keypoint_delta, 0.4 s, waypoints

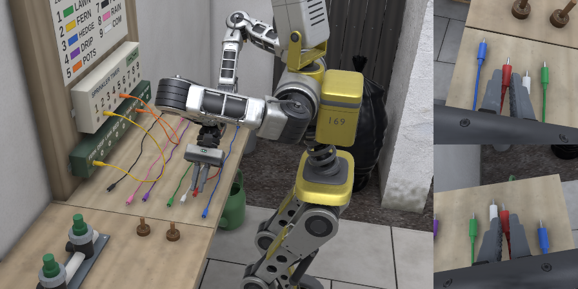R 40 860 1610, 6 71 70, 99 3 -11, 11. L -57 858 1143, -22 71 -66, -96 -3 29, 11. Base. Camera 909, 0 53 85, 100 0 0

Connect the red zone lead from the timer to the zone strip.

R503424462426496479403500497 L518414533437495553407500545
